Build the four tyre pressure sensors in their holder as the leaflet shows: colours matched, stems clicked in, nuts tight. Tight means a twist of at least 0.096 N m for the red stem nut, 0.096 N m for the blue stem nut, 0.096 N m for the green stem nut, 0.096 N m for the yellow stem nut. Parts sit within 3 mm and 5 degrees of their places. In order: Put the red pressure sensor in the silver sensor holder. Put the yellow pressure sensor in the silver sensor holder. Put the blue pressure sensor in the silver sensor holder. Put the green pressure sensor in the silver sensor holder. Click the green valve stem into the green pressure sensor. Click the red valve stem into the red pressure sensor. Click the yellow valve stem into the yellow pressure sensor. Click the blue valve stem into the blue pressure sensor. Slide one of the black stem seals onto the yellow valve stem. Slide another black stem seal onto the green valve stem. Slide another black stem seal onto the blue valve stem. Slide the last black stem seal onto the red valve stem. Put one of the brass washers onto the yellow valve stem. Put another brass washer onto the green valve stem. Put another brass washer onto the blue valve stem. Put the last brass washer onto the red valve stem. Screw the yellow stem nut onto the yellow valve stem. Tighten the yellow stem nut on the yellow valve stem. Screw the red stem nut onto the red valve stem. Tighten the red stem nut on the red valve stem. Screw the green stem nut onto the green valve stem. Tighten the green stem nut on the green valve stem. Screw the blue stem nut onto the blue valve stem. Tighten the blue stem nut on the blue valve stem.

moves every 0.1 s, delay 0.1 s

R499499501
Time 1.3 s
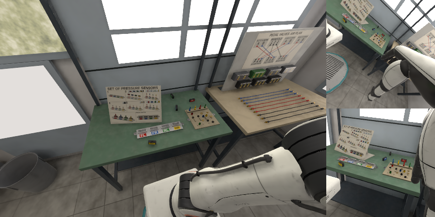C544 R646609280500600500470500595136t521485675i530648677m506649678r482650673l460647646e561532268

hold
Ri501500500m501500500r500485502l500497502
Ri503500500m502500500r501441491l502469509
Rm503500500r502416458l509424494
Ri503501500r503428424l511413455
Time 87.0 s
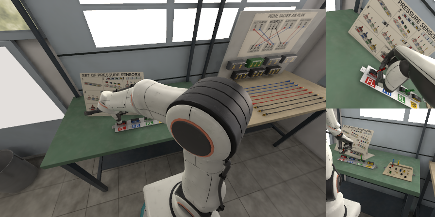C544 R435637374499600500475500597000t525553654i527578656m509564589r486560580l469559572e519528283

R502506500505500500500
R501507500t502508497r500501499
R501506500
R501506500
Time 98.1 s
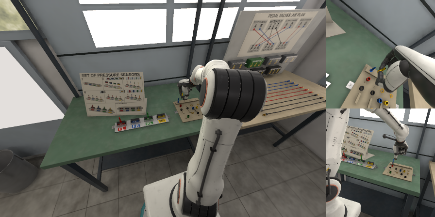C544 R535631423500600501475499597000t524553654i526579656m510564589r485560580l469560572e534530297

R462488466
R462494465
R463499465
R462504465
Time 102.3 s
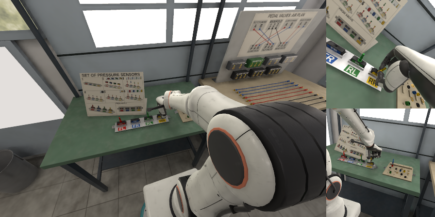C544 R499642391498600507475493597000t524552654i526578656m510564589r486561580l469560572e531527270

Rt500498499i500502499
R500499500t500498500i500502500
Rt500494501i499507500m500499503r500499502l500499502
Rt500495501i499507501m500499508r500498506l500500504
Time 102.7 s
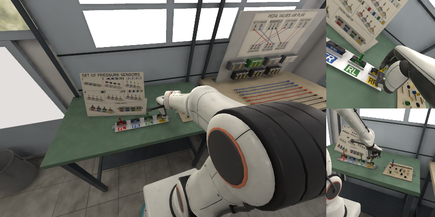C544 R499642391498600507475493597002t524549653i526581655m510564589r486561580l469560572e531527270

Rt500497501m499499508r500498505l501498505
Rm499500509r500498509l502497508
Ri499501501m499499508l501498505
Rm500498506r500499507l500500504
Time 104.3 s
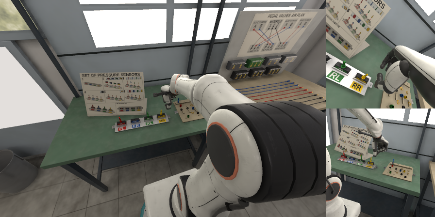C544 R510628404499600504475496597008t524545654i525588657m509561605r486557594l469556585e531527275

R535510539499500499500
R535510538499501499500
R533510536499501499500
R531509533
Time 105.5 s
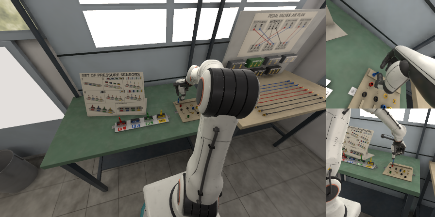C544 R533635429500600500475500597008t524545654i525588657m509561605r486557594l469556585e535532303

hold
hold
hold
hold
hold
R500499499
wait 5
R500505499
R500512499
R500518499
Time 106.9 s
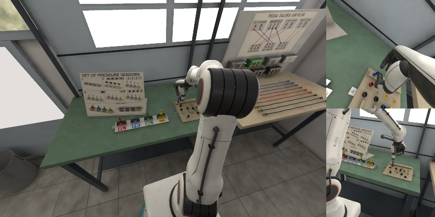C544 R533638429500600500475500597008t524545654i525588657m509561605r486557594l469556585e535532304

R501520500
R501518499
R500513499
R500506499
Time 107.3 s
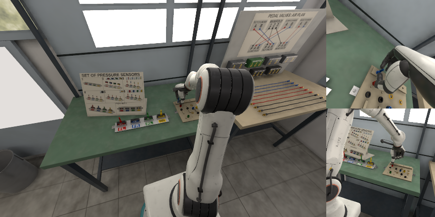C544 R533645429500600500475500597008t524545654i525588657m509561605r486557594l469556585e535534307

hold
hold
Rt500502501i500497500
Rt501505500i501495500
Rt500504500i501494500
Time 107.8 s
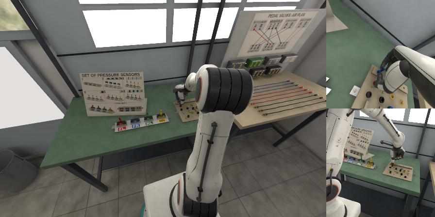C544 R533646429500600500475500597005t524547655i525586657m509561605r486557594l469556585e535534308

Rt500504500i501494500
Ri501494500
Rt500502500i500494500
Rt500503500i500494500
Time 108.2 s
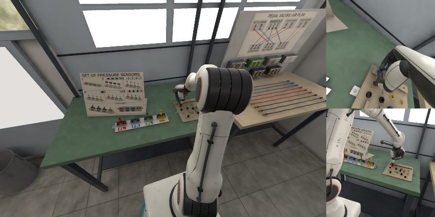C544 R533646429500600500475500597000t524551655i526580657m509562605r486557594l469556585e535534308

Rt500500499i500498499
Rt501504497i501496496m500500497r500500497l501500498
Rt501507496i502493495m500499495r500500496l501501496
Rt501508496i501492495m500500495r500500496
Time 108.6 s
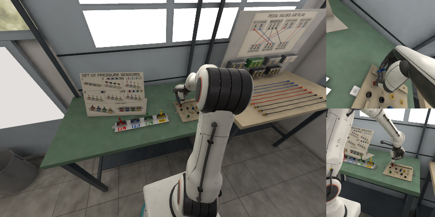C544 R533646429500600500475500597000t525552654i526578656m509562603r486557592l470556583e535534308

Rt501508497m500500495r500500496l501501496
Rm500500495r500500496l501501497
Rm500500496r500500496l501501497
Rm500500496r500501496l500501497
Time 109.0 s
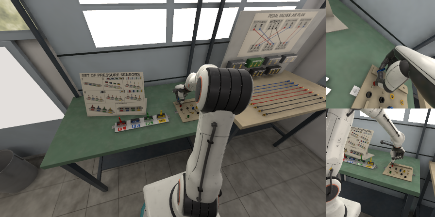C544 R533646429500600500475500597000t525552654i526578656m509561596r486557587l470557578e535534308

R500498499m500500496r500501496l500501497
R500491499
R498481498m500501496r500501496l500501497
R491471493
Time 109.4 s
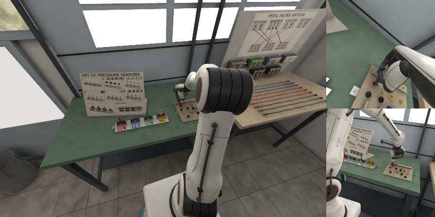C544 R533642429500600500475500597000t525552654i526578656m509562592r486558583l470559575e535533306

R483465488
R474463483m500502498r499502498l500500499
R467465479
R463469476
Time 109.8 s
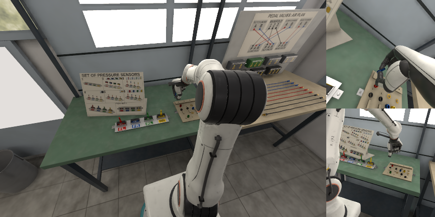C544 R522628422500600501475499597000t525552654i526578656m509564589r486560580l469559573e532529294

R461473474
R459478473
R457482472
R456488472
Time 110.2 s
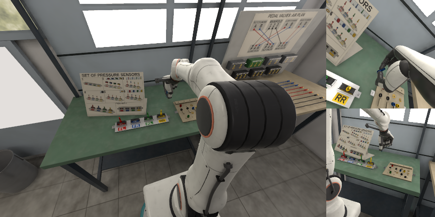C544 R505618411501600501475499597000t525552654i526578656m509564589r486560580l469559573e530527281

R454493471
R454499470
R455504471
R456510472
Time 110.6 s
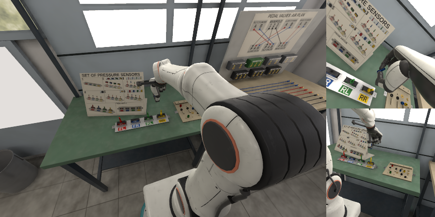C544 R485617398501600501475499597000t525552654i526578656m509564589r486560580l469559573e531527273

R457515472
R459521473
R461525474
R465528477
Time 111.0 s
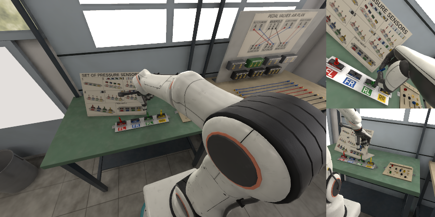C544 R467625387502600501475499597000t525552654i526578656m509564589r486560580l469559573e531527273

R469529479
R476524484
R484518489
R493509495
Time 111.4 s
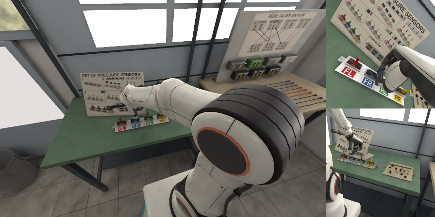C544 R457636380501600501475499597000t525552654i526578656m509564589r486560580l469559573e528527277

hold
hold
hold
R501499500500500501500
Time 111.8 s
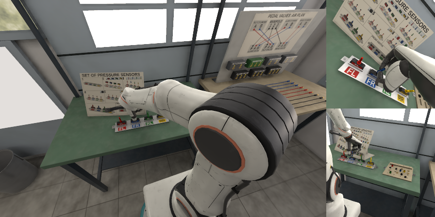C544 R456637380501600501475500597000t525552654i526578656m509564589r486560580l469559573e527527277

hold
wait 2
R501500499
hold
hold
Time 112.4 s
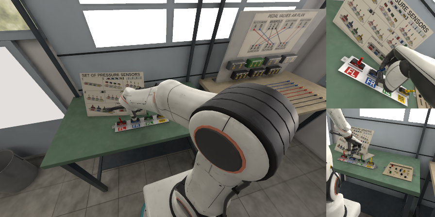C544 R456637379500600501475499597000t525552654i526578656m509564589r486560580l469559573e528527277

hold
hold
R501499500
R502499501
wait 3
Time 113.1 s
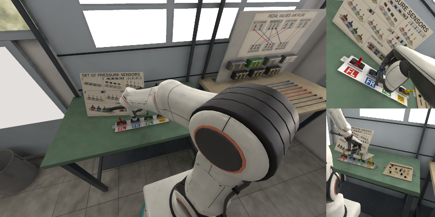C544 R456637380500600501475499597000t525552654i526578656m509564589r486560580l469559573e528527277

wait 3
R502503500501500500500
R502507499503500500500
R501508499
R501506499
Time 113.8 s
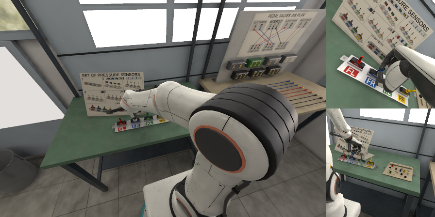C544 R456639380500600503475497597000t525552654i526578656m509564589r486560580l469559573e527527277

R501505500
R502507500
R502508499
R502509499
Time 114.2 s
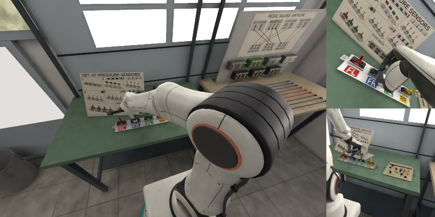C544 R456641380500600504475496597000t525553653i526578655m509564589r486560580l469559573e527527278

R501511500
R502512500
R502511499
R502513499
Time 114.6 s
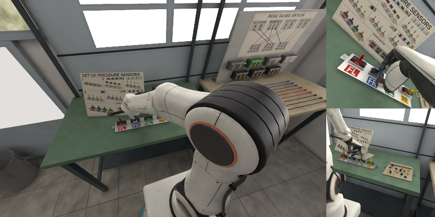C544 R456642380499600504475496597000t524552652i526577654m509564589r486560580l469559573e526527279

R502513499
hold
hold
R502503499
R502498499t501506499i501494499
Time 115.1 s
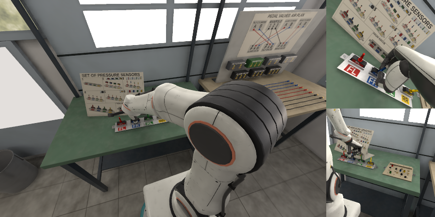C544 R456643380499600504475496597000t524552652i526577654m509564589r486560580l469559573e526527279

R501498499t500502499i500498499
R501499500t500499499i500500499
R501499500t500498499i500501499
Rt500498499i500501499
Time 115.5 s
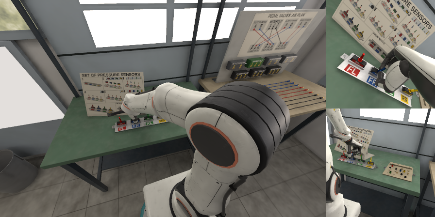C544 R456642380500600503475497597000t524551653i526578655m509564589r486560580l469559573e526527279

Rt500498500i500502500
Rt500495501i499507500m500499503r500499502l500499502
Ri499508501m500499508r500498506l500500504
Ri499506501m500499508r500498505l500499505
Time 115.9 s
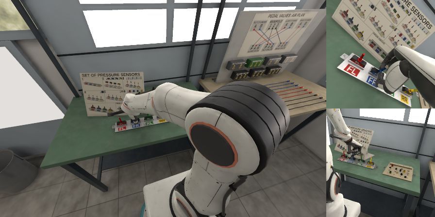C544 R456642380500600503475497597005t524547653i526583655m509564590r486560581l469559574e526527279

Rt500499501i499503501m500500509r500498509l502496505
Ri500501501m500500503l502497505
Ri500501501m500500503r500499506l501499505
Rm499500503r500500503l500501504
